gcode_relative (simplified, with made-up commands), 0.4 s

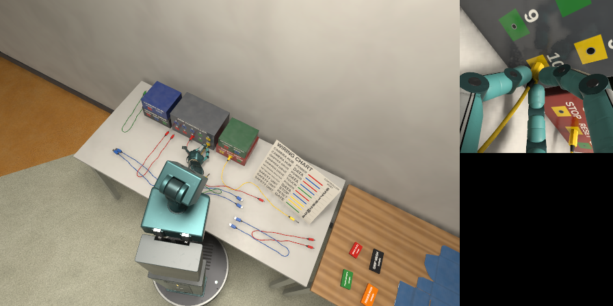R 592 15 857, 88 -31 -35, -12 -87 47, 10, tips 0 -15 152, 11 6 151, -12 7 152. Base. Camera -265 -141 2449, 47 0 -88, 15 -99 8

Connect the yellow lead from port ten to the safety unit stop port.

G91 G1 X-5.9 Y1.2 Z5.9 A0.0 B0.0 C0.0 S25.4
M100 (thumb) 0.0 -3.3 -0.3
M100 (index) 3.0 2.2 -0.5
M100 (middle) -3.4 2.6 -0.5
